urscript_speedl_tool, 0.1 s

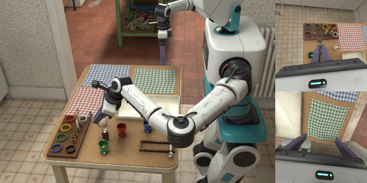R 98 848 1518, 0 100 0, 9 0 100, 128. L -215 871 1040, -49 84 24, 8 -23 97, 8. Base. Camera 1017, -3 58 82, 100 5 0

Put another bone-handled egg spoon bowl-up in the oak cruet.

speedl(in_tool([0.000, 0.000, 0.000, 0.00, 0.00, 0.00]), a=5) # right
rq_move(0) # right
speedl(in_tool([0.098, 0.003, 0.060, 0.02, 0.30, 0.57]), a=5) # left
rq_move(245) # left
set_base([0.000, 0.000, 0.00])
